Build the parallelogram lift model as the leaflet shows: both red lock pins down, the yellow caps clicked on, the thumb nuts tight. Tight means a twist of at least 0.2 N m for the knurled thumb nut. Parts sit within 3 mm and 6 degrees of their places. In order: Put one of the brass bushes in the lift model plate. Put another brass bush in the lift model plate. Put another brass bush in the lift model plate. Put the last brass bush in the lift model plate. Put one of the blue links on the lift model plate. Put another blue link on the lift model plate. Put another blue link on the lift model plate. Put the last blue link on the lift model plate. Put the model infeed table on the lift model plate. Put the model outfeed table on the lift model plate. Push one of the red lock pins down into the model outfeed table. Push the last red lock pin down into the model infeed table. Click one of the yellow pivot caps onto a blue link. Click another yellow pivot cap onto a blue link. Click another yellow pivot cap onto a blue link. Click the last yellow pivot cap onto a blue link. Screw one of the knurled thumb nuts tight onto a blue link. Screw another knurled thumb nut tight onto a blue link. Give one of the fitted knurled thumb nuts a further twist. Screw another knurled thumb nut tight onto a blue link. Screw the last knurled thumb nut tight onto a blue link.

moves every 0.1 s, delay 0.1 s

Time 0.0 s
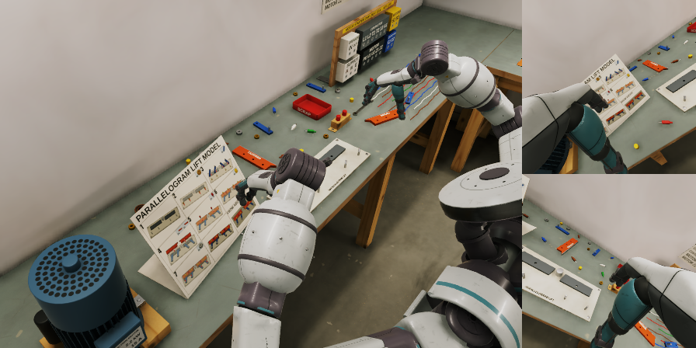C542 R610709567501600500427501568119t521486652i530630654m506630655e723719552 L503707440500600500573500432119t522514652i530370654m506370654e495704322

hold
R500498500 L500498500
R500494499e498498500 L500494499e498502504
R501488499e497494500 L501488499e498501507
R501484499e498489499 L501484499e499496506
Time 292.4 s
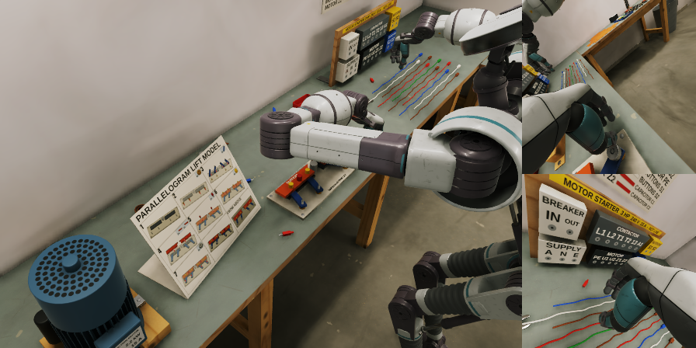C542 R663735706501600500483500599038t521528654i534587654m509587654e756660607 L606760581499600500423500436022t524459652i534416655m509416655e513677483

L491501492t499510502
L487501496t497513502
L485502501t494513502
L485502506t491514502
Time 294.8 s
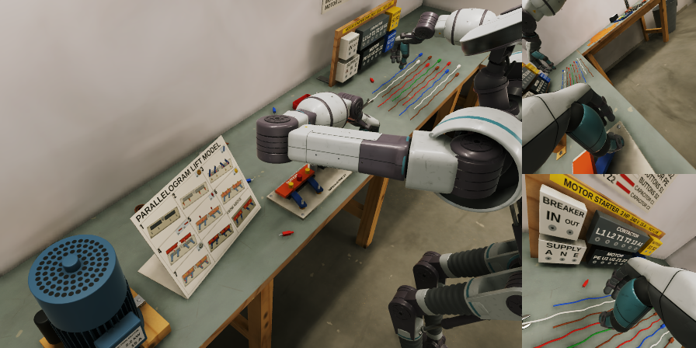C542 R663735706501600500483500598038t521528654i534587654m509587654e755660607 L600760578500600500423500436038t532475654i534416655m509416655e510677479

L501501515t488493499
L507500512t491489498e505499511
L510499508t496488498e505498511
L512499502t500490498e504498508
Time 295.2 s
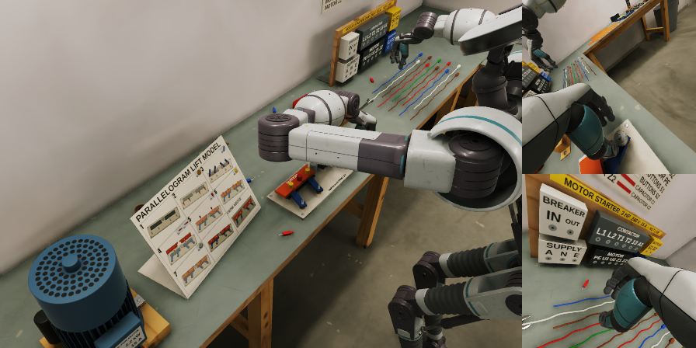C542 R662735706502600500483500599038t521528654i534587654m509587654e755660607 L600761584500600500423500436038t516475654i534416655m509416655e512678482

L511500497t503493499e502499504
L510501493t505495500
L509501490t506498501
L506501487t508501501
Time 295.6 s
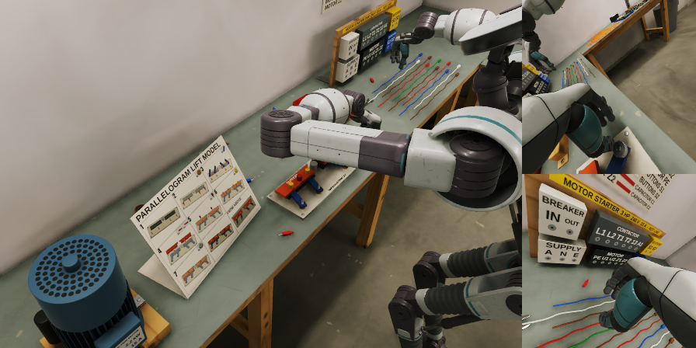C542 R663735706501600500483500599038t521528654i534587654m509587654e756660607 L604761584499600500423500436026t514463651i534416655m509416655e513677485

L502501487t508505502
L499501491t507507502
Lt504509502
Lt503511503
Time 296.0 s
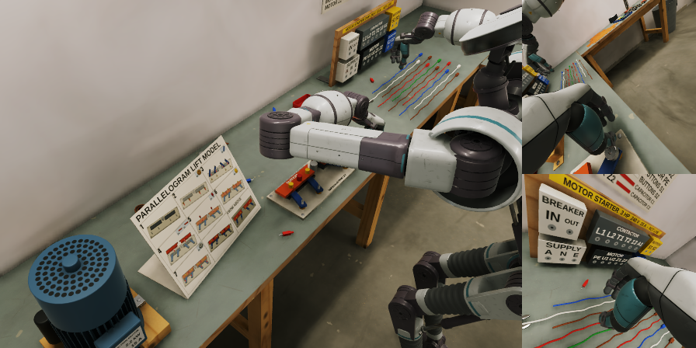C542 R663735706501600500483500599038t521528654i534587654m509587654e756660607 L606760580499600500423500436022t522459652i534416655m509416655e512677483

Lt501512502
Lt499513502
Lt497512502
L495502497t495511501
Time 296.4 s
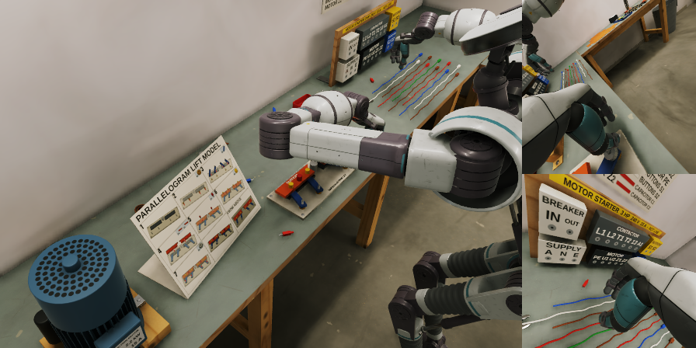C542 R663735706501600500483500599038t521528654i534587654m509587654e756660607 L606760579500600500423500436028t527465653i534416655m509416655e512677483

L491502494t493509501
L487502495t492508501
L485501499t491507500
L485501504t490505500
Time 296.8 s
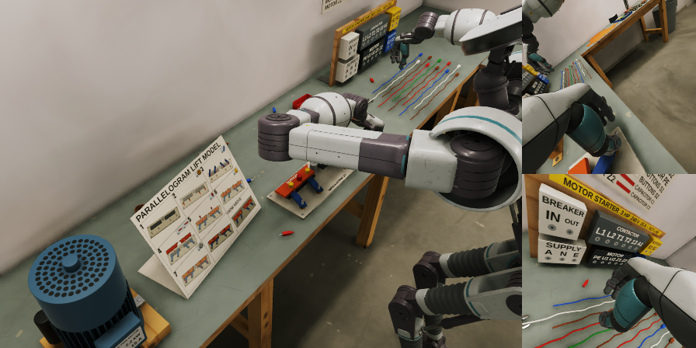C542 R663735706501600500483500598038t521528654i534587654m509587654e755660607 L605761577500600500423500436034t527471654i534416655m509416655e511677480

L485501509t489501499e499497499
L490501512t490496499
L495500514t494492499
L500500513t498491499
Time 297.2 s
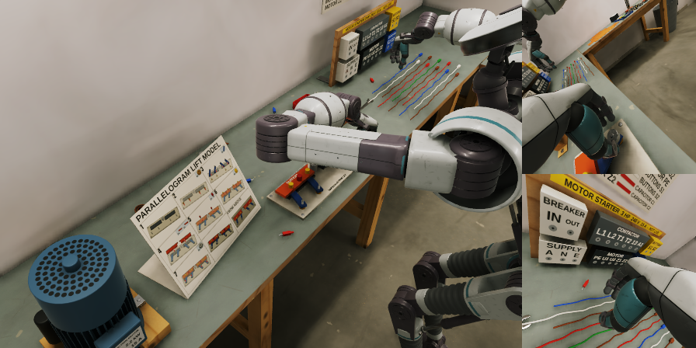C542 R662735706501600500483500598038t521528654i534587654m509587654e755660607 L599761579500600500423500436041t517478654i534416655m509416655e511676479

L504499511t501491499
L507500508t503492499
L510500504t505494499
L511500499t506495499
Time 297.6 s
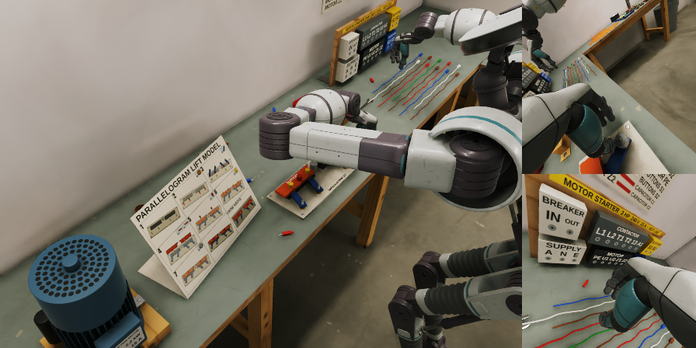C542 R663735706501600500483500599038t521528654i534587654m509587654e755660607 L600761584500600500423500436032t515469653i534416655m509416655e513677483

L512500495t506497500
L512498494t507499500
L511495494t508502501e500494503
L506491495t507504501
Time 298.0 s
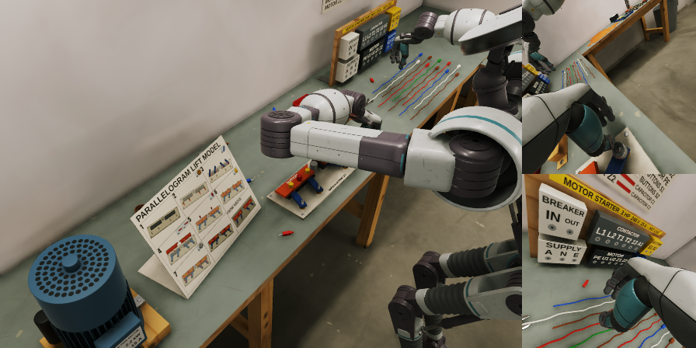C542 R663735706501600500483500599038t521528654i534587654m509587654e755660607 L605761584500600500423500436026t518462652i534416655m509416655e514677485

L501490497t501504501
L485492491500495500500t498503501
L468497481500488500500
L469500481500483500500
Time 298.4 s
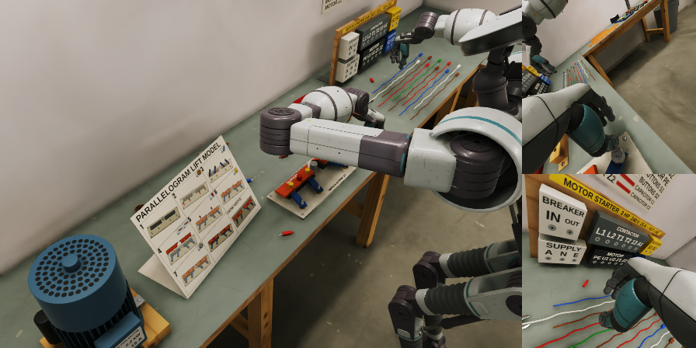C542 R663735706501600500483500599038t521528654i534587654m509587654e756661607 L605757581499600500424500435030t523467653i534416655m509416655e512674483

L485501490500482499500e492501480
L498503498500487500500
L501506502
L501509501
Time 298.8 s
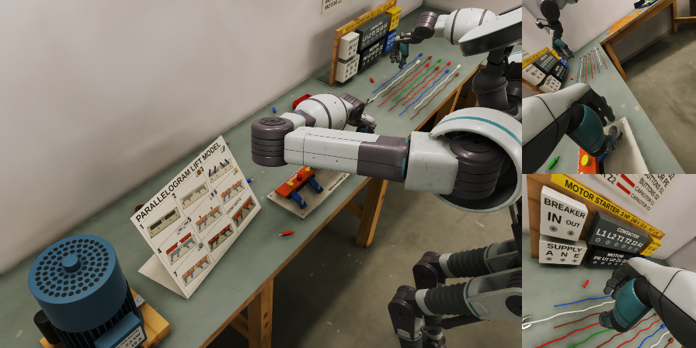C542 R662735706501600501483500598038t521528654i534587654m509587654e755660607 L596757576500600500441500419031t522468653i534416655m509416655e508675473

L500508500
L499507499
L499505500
L500503500
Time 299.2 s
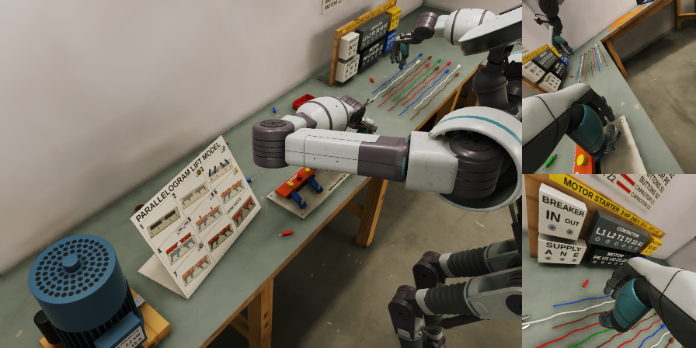C542 R663735706501600500483500599038t521528654i534587654m509587654e756660607 L597761576499600500442500419031t522468653i534416655m509416655e508677473

hold
hold
Lt500498500i499502500m500501500
Lt500495500i499506500m500504500
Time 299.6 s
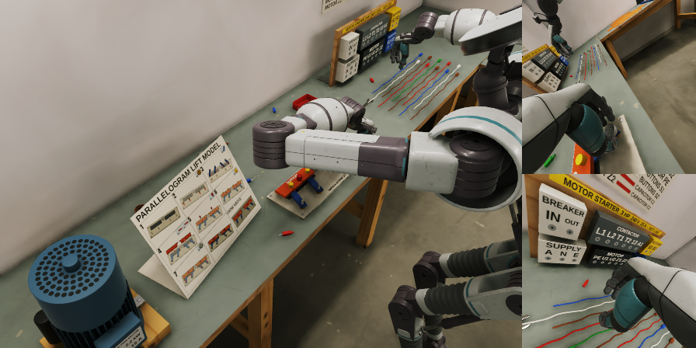C542 R663735706501600500483500599038t521528654i534587654m509587654e756660607 L597761576499600500442500419031t522468653i534416655m509416655e508678473

Lt500494500i500506500m500505500
Lt500495500i500506500m500505500
Lt499500500i500505500m500505500
Lt500490497i499505498m500504498
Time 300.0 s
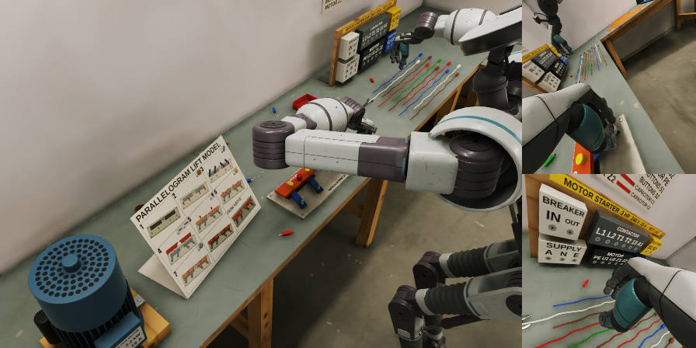C542 R663735706501600500483500598038t521528654i534587654m509587654e755660607 L597761576499600500442500419022t522464654i534422655m509422655e508678473

Lt502477492i498511496m500508496
hold
Lt502482494i499509497m500504498
Lt503479493i498511496m500506497
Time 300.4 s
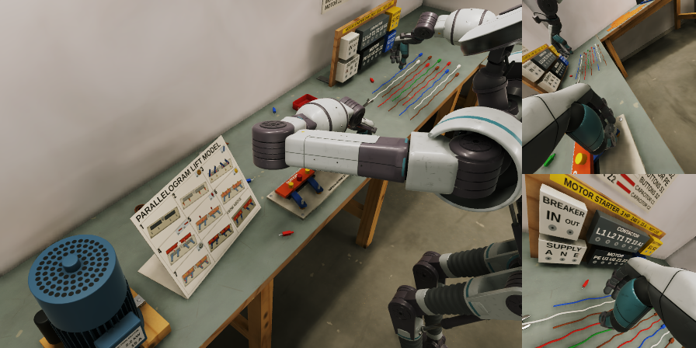C542 R663735706501600500483500598038t521528654i534587654m509587654e755660607 L596762576499600500442500419017t521461653i534423655m509425653e508678473

Lt503475492i498513496m499508497
Lt504471490i498514495m499510496
Lt504469489i498515495
Lt504471490
L501500501500507500500t504473490i497514495m500508496
L501500501500518500500t504475491i497513495m500507497
L501500501500525500500t503477492i497512496m500506498
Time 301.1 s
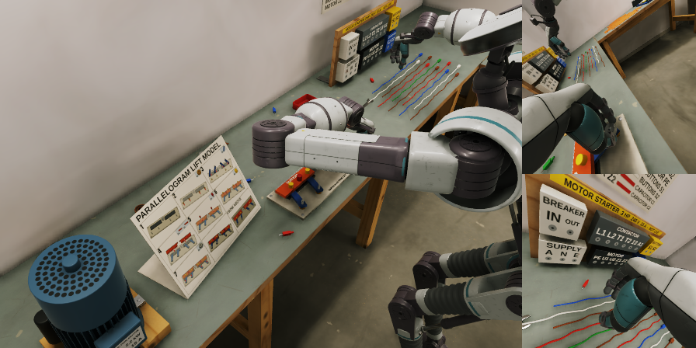C542 R663735706501600500483500599038t521528654i534587654m509587654e755660607 L596762576499600500436500423015t521461653i534424654m508426653e508677473

L501500502500528500500t503478493
L501499502499529500500m500505498e506515509
L501499501499532500500e511533510
L501500501500539499500t501479493e517545514
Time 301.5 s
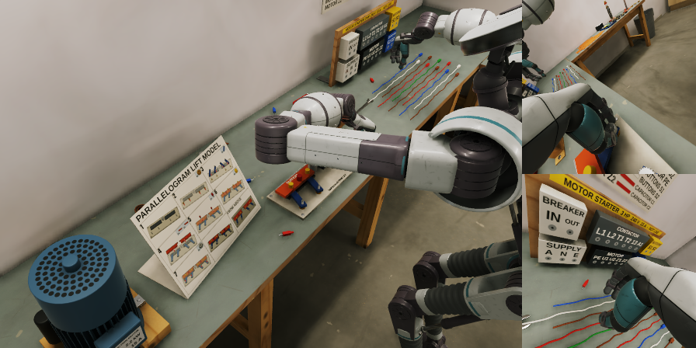C542 R663735706501600500483500599038t521528654i534587654m509587654e755660607 L596761576499600500411499454016t523461653i534423655m508426653e510676477

L501500501500545499500t501480493
L502500501499547500500i498512496m500504498
L502500501499548501500i498514495m500506497
L502500500499549500500t499479493e527498544
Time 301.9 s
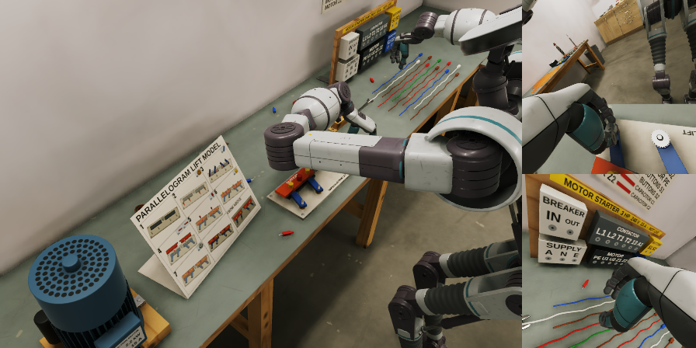C542 R663735706502600500483500599038t521528654i534587654m509587654e755660607 L596761576500600501401500514016t524460653i534422655m508425653e517689486

L501500500500549500500t499478493i498515495m500507497
L501500500500549500500t499477492i498515495e529490542
L501500499499549501500
L500500499499549501500t498478492e528486536
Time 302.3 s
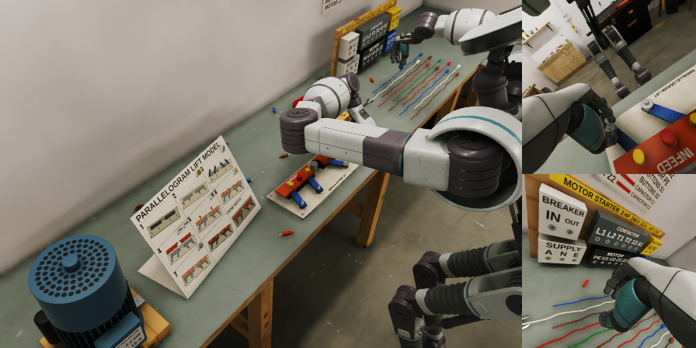C542 R663735706501600500483500599038t521528654i534587654m509587654e756660607 L597761577501600501433500574015t524459653i534422655m508426653e528688503

L500500499499545501500
L499500499499537501500e519502518
L499499499500526501500
L498499499500514501500t496479493m501505498
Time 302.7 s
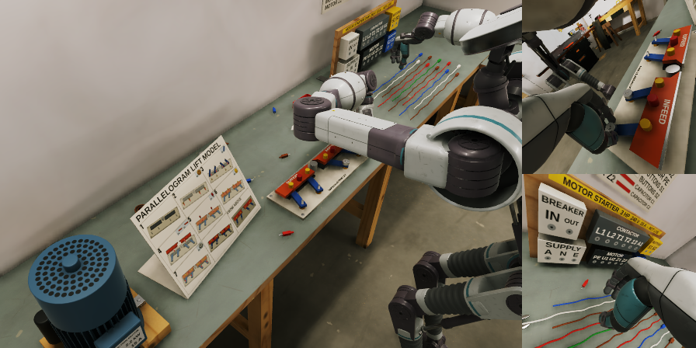C542 R663735706501600500483500599038t521528654i534587654m509587654e756660607 L597761577501600500485500599015t525460653i534422655m508427653e538685514

hold
L498499500
hold
Lt497487496i498509497m500502499
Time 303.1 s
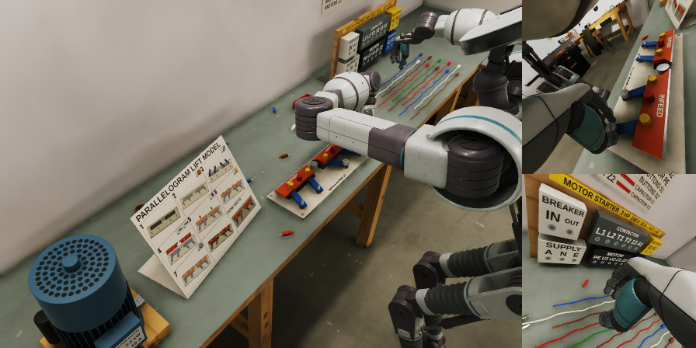C542 R663735706501600500483500599038t521528654i534587654m509587654e755660607 L598761577500600500492500600015t525460653i534422655m508427653e540686515

L497498500t499498500i500502500m500501500
L497497500t500501500i500499500m500499500
L498494500
L498493500500496500500t500500499m500500499
L499495500500486500500t500501500i500499500m500500499
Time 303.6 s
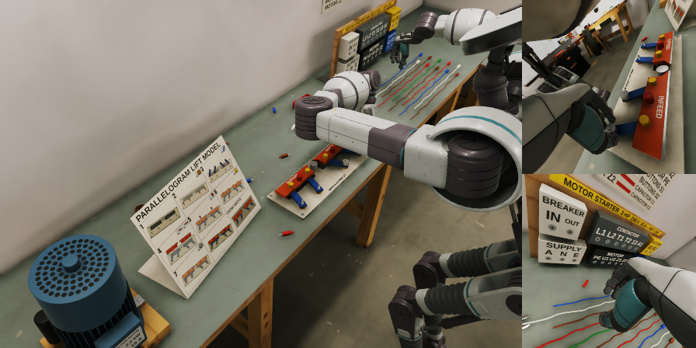C542 R663735706501600500483500598038t521528654i534587654m509587654e755660607 L597760576500600500492500600019t525462653i534421655m508424654e540685515

L500499499500475500500t500504500i500496500m500496500e488495490
L500500500500463500500t498505501i500495500m500493501e481494484
L499499501500455500500t498505500m501494501
L499500499500452499500t497503500m501496501
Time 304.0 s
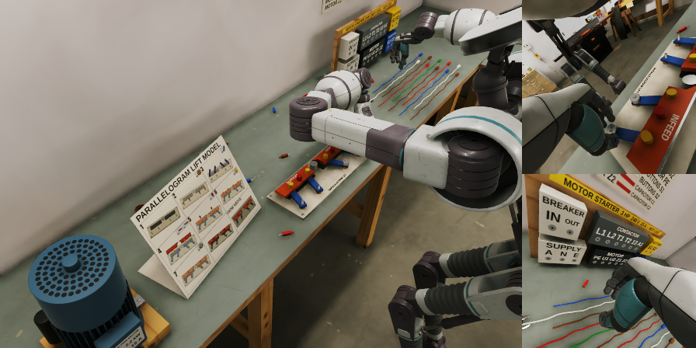C542 R663735706501600500483500598038t521528654i534587654m509587654e755660607 L597759577499600500461500592025t525465653i534418655m508421653e535683512

L499499499501452499500
L499500500501452499500
L500500500501451499500m500499500
L500500500501451499500e474507454
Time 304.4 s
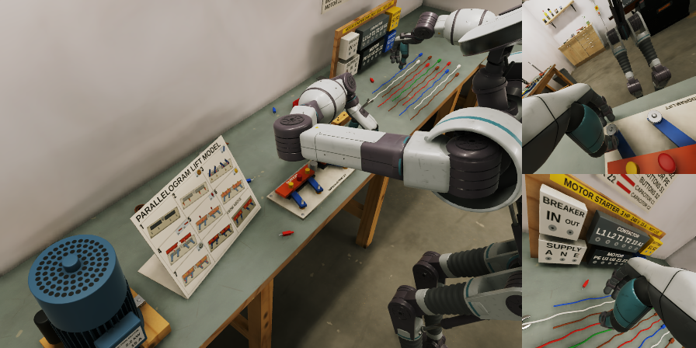C542 R663735706501600500483500598038t521528654i534587654m509587654e756661607 L597759576498600500412499547030t522467653i534416655m509417654e524690497

L500499499501452498500
L500499499501454498500e478496460
L501500499501456498500
L501499500502459499500
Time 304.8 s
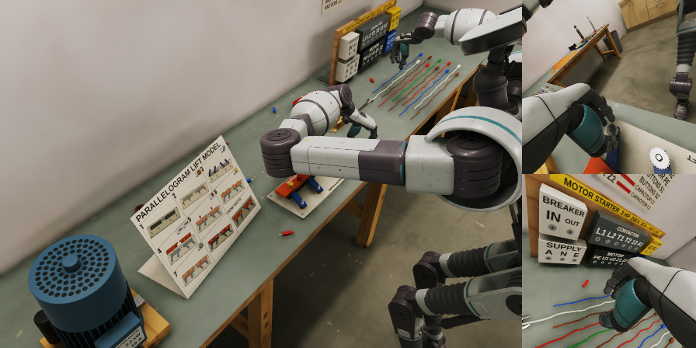C542 R663735706501600500483500598038t521528654i534587654m509587654e755660607 L596759576499600499404499473031t522467653i534416655m509416654e515691480

L502500499501461499500e492515470
L501499500501464499500e498527473
L501501499501469499500
L500501500502479500500
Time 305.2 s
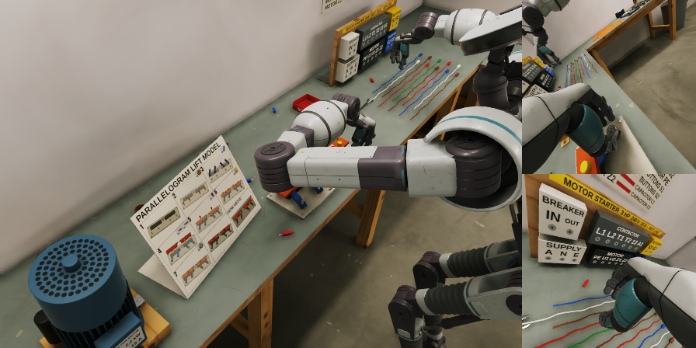C542 R663735706501600500483500599038t521528654i534587654m509587654e756660607 L597759576500600499427499431031t522467653i534416655m509416654e511694469

L501504500501490500500
L500505501
L500505501i499501500
L500504500t499497500i499505500m500503500
